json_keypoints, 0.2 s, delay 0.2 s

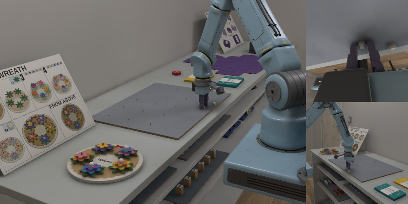R 426 -201 24, 0 0 -100, -12 -99 0, 21. Base. Camera -142 1138 563, 48 -81 -34, -86 -51 -3
{"arm": {"points": [426.2, -201.8, 143.7, 428.5, -180.8, 23.8, 423.6, -221.8, 23.7]}, "base": [0.0, 0.0, 0.000]}

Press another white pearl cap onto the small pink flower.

{"arm": {"points": [426.4, -203.9, 142.7, 428.7, -183.0, 22.8, 423.8, -224.0, 22.7]}, "base": [0.0, 0.1, 0.000]}
